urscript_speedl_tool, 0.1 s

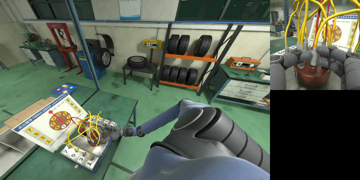R -308 785 354, -100 3 -6, -6 -3 100, 6, tips 0 -17 159, 15 11 160, -15 13 160. Base. Head -40 39. Camera 1732, 0 64 77, 100 0 0

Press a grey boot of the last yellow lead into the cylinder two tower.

speedl(in_tool([-0.017, 0.001, 0.001, 0.00, 0.00, 0.00]), a=5)
rq_move(255)
set_thumb([0.000, 0.000, 0.000])
set_index([0.000, 0.000, 0.000])
set_middle([0.000, 0.000, 0.000])
set_base([0.000, 0.000, 0.00])
set_head([0.00, 0.00])
